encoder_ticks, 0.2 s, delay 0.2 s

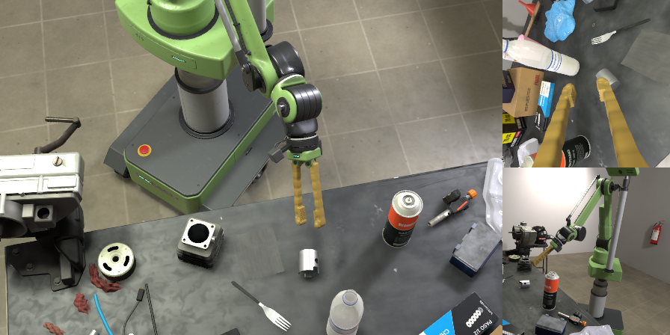R joints -64 21 136 -23 47 -101, 448 670 954, 55 49 -68, 8 -84 -54, 35. Torso joints 170. Camera 1082 990 2437, -39 -29 -87, -57 82 -2
1315,2292,3593,1782,2581,899,35,170

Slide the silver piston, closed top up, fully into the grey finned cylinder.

1308,2303,3600,1776,2619,1394,66,170
